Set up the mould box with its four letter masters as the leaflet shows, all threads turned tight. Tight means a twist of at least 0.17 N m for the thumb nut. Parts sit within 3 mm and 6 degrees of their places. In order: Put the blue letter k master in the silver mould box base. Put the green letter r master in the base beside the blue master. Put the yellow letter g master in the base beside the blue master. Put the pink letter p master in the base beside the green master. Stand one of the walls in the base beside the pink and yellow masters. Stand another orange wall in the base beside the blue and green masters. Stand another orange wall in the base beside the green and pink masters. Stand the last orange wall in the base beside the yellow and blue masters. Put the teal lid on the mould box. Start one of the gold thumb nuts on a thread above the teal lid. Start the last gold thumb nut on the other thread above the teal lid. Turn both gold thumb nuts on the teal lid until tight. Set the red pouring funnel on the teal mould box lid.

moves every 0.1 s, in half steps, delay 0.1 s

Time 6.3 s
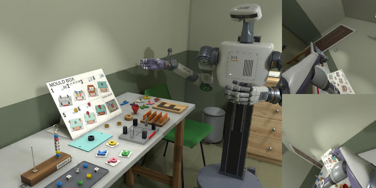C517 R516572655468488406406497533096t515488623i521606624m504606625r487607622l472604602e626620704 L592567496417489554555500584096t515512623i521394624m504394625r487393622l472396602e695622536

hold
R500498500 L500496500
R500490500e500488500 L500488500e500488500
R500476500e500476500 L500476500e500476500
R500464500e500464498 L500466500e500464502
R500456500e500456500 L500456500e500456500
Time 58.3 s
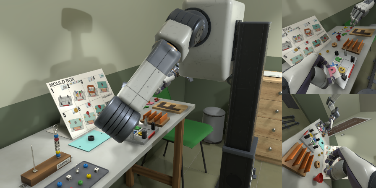C517 R524606599444583501449467421015t515532625i524561625m506562625r490540566l478539560e630576578 L495615521528594521555503417018t515476624i515430625m506455563r490457556l478458551e487569407

L545546578510436487500
L541568567508444487500
L529576548505460491500e597542551
L516570522
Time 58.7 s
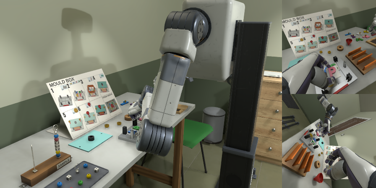C517 R524606599444583501449467421015t515532625i524561625m506562625r490540566l478539560e630576578 L503623537523589539585501447018t515476624i515430625m506455563r490457556l478458551e513588421

L505554505
L500538498t500490498i501510498
L500524500500500500500t500493499i501506499
Lt500495499i501505499m500500501r500501501l501501501
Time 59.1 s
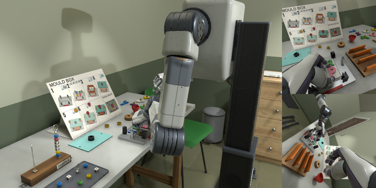C517 R524606599444583501449467421015t515532625i524561625m506562625r490540566l478539560e630576578 L505634540521588542589500455018t515476625i515430625m506455563r490457556l478458551e520591425

L500502500m500500502r500501502l501501502
Li500505499m500500503
Lr500500502
hold
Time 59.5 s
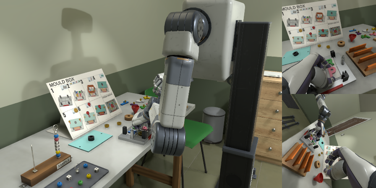C517 R524606599443582501449467421015t515532625i524561625m506562625r490540566l478539560e630576578 L505635540521588542589500455019t515476625i516430625m506455565r490458558l479459553e520591425

L504504500502500498500
L506506503504500496500
L506506501504500496500
L502504500
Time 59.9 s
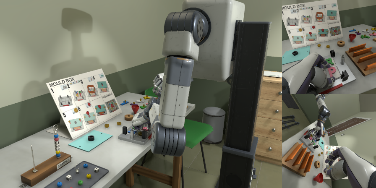C517 R524606599444583501449467421015t515532625i524561625m506562625r490540566l478539560e630576578 L506635540522588543589499455019t515476625i515430625m506455566r490458559l479459553e521591424

L500508500
L500510500
hold
Lt500494499m500501501l500500501
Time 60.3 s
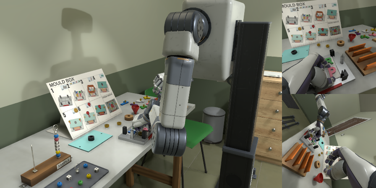C517 R524606599444583501449467421015t515532625i524561625m506562625r490540566l478539560e630576578 L506637540523587544589499455019t515476625i515430625m506455566r490458559l479459553e521591424

Lt500493499i501507499
Lt500492498i501508498m500500499r500500499l500500499
Lt500491498i501510498m500499498r500500498
Lt500489497i501511497l500499498
